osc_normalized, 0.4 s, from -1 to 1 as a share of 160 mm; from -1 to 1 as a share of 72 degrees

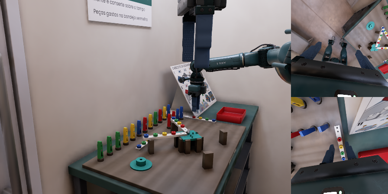R 263 -660 72, 0 0 -100, -49 -87 0, 34. L 416 34 362, 0 0 -100, 0 -100 0, 110. Base. Camera 492 433 387, 2 -97 -23, -100 -1 -1

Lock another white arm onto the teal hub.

[-0.005, -0.016, -0.060, -0.001, -0.004, -0.019, 0.39, 0.000, 0.000, 0.000, 0.000, 0.000, 0.000, -1.00, 0.000, 0.000, 0.000]
